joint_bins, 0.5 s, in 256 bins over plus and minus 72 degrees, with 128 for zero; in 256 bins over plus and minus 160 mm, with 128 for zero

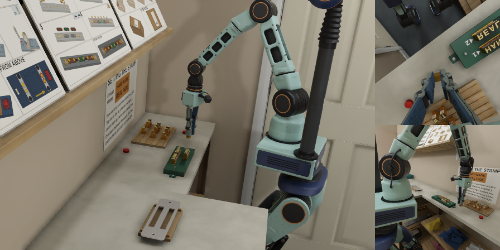R joints 24 26 23 120 -16 38 17, 438 -29 893, -1 0 -100, 13 99 0, 15. Torso joints 346. Base. Camera -293 1864 1665, 34 -87 -35, -91 -40 10

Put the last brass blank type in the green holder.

108 117 123 133 138 132 177 21 128 128 128 128
